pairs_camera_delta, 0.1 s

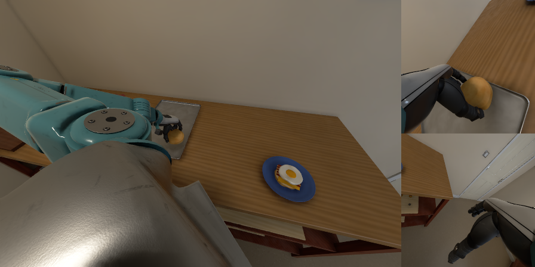R 506 359 41, 0 70 72, 86 -37 36, 96, tips 15 -12 123, 21 106 124, 4 106 125. L -131 7 653, 0 70 71, -63 56 -54, 48, tips 15 -4 125, 15 -91 126, 6 -44 66. Base. Head 59 46. Camera 540, 0 -70 -72

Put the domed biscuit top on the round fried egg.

R: position x=+0 y=+0 z=+0 | L: position x=+34 y=-21 z=-23 rotation rx=+0.0 ry=+0.3 rz=+0.4 grip=-4 thumb thumb_x=+0 thumb_y=-3 thumb_z=+0 index index_x=+0 index_y=+1 index_z=+0 middle middle_x=+0 middle_y=+0 middle_z=+0 | base forward=+0 left=+0 turn_left=+0.0 | head pan=-0.1 tilt=+0.0
